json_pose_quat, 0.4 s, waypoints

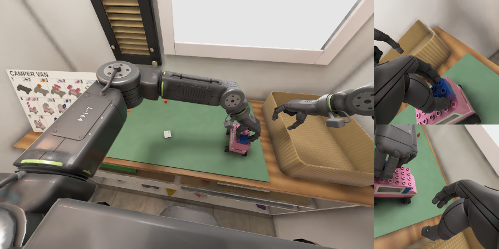R 473 -298 183, 1 0 -100, 76 65 0, 44, tips 12 11 105, 20 67 106, 6 67 105, -9 34 55, -18 33 50. L 415 -168 135, -3 -2 -100, 6 100 -2, 26, tips 13 -19 105, 19 -57 105, 6 -57 105, -9 -36 47, -18 -35 42. Base. Head 8 51. Camera 128 9 539, 62 9 -78, 15 -99 0
{"right": {"position": [0.473, -0.298, 0.183], "rotation": [0.003, 0.419, 0.908, 0.001], "gripper": 0.044, "thumb": [0.012, 0.011, 0.105], "index": [0.020, 0.067, 0.106], "middle": [0.006, 0.067, 0.105], "ring": [-0.009, 0.034, 0.055], "little": [-0.018, 0.033, 0.050]}, "left": {"position": [0.415, -0.168, 0.135], "rotation": [0.013, -0.029, -0.999, 0.009], "gripper": 0.026, "thumb": [0.013, -0.019, 0.105], "index": [0.019, -0.057, 0.105], "middle": [0.006, -0.057, 0.105], "ring": [-0.009, -0.036, 0.047], "little": [-0.018, -0.035, 0.042]}, "base": [0.000, 0.000, 0.000], "head": [0.148, 0.895]}

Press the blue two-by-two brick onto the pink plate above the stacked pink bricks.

{"right": {"thumb": [0.013, 0.011, 0.105], "little": [-0.018, 0.032, 0.049]}, "left": {"position": [0.416, -0.169, 0.137], "rotation": [0.019, -0.051, -0.998, 0.009], "gripper": 0.011, "thumb": [0.015, -0.042, 0.098], "index": [0.018, -0.046, 0.102], "middle": [0.006, -0.048, 0.102], "little": [-0.018, -0.034, 0.043]}, "head": [0.146, 0.895]}
